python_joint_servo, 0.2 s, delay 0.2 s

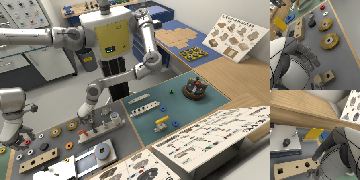R joints 51 112 -70 107 -112 49 -108, 474 -615 169, 0 1 -100, 71 -70 0, 10, tips 16 33 135, 17 71 136, 7 47 81, -11 43 71. L joints 80 -3 -89 91 49 -50 46, 413 -351 57, 0 1 -100, -22 97 1, 36, tips 14 -24 134, 26 -77 135, 6 -76 135, -11 -43 71. Torso joints 769. Camera 897 -240 732, -60 27 -75, 47 88 -6
right.servo_j([0.895, 1.959, -1.227, 1.863, -1.961, 0.859, -1.887])
right.gripper.move(0.010)
right.move_thumb(0.016, 0.033, 0.135)
right.move_index(0.017, 0.071, 0.136)
right.move_middle(0.007, 0.047, 0.081)
right.move_ring(-0.011, 0.043, 0.071)
left.servo_j([1.404, -0.049, -1.554, 1.587, 0.858, -0.869, 0.797])
left.gripper.move(0.036)
left.move_thumb(0.014, -0.024, 0.134)
left.move_index(0.026, -0.077, 0.135)
left.move_middle(0.006, -0.076, 0.135)
left.move_ring(-0.011, -0.043, 0.071)
torso.move(0.769)

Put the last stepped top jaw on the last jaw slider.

right.servo_j([0.894, 1.958, -1.228, 1.862, -1.961, 0.857, -1.887])
right.gripper.move(0.011)
right.move_index(0.017, 0.072, 0.136)
left.servo_j([1.423, -0.062, -1.600, 1.559, 0.842, -0.816, 0.843])
left.move_thumb(0.015, -0.024, 0.134)
